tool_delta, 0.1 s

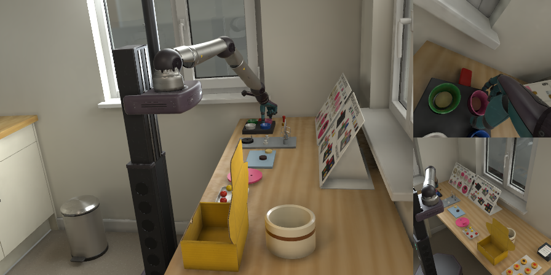R 273 677 2188, 0 100 0, 58 0 81, 46, tips 15 5 125, 15 88 125, 6 44 74, -10 40 66, -22 39 60. Base. Camera 719, -3 32 95, 100 10 0

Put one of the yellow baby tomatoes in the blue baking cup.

R500500500500500500488t500511500i500488500m500500501r500500500l500499500 B500500500
